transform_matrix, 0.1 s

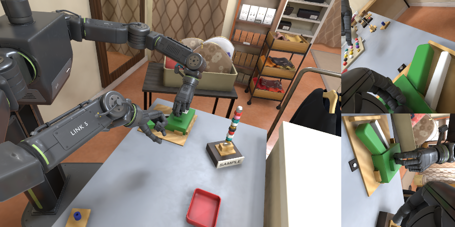R 472 -224 128, 60 -27 -76, 41 91 0, 12, tips 13 22 104, 13 56 105, 5 37 63, -8 34 55, -18 32 50. L 554 -8 59, 0 -1 -100, 47 88 -1, 30, tips 13 -18 105, 20 -61 105, 5 -60 106, -8 -34 55, -18 -32 50. Base. Camera 439 -676 585, 9 77 -63, 100 -6 8
right matrix: -0.688 0.413 0.596 0.472 0.311 0.911 -0.272 -0.224 -0.655 -0.001 -0.755 0.128; gripper: 0.012; thumb: 0.013 0.022 0.104; index: 0.013 0.056 0.105; middle: 0.005 0.037 0.063; ring: -0.008 0.034 0.055; little: -0.018 0.032 0.050
left matrix: -0.881 0.474 -0.004 0.554 0.474 0.881 -0.007 -0.008 0.000 -0.008 -1.000 0.059; gripper: 0.030; thumb: 0.013 -0.018 0.105; index: 0.020 -0.061 0.105; middle: 0.005 -0.060 0.106; ring: -0.008 -0.034 0.055; little: -0.018 -0.032 0.050
base: 0.000 0.000 0.000

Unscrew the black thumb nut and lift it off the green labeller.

right matrix: -0.689 0.413 0.596 0.472 0.310 0.911 -0.272 -0.223 -0.656 -0.003 -0.755 0.128; thumb: 0.012 0.022 0.104; index: 0.013 0.057 0.105; middle: 0.005 0.037 0.062; ring: -0.009 0.034 0.056; little: -0.017 0.032 0.050
left matrix: -0.879 0.477 -0.002 0.554 0.477 0.879 -0.002 -0.007 0.001 -0.003 -1.000 0.059; index: 0.020 -0.060 0.105; little: -0.018 -0.033 0.050
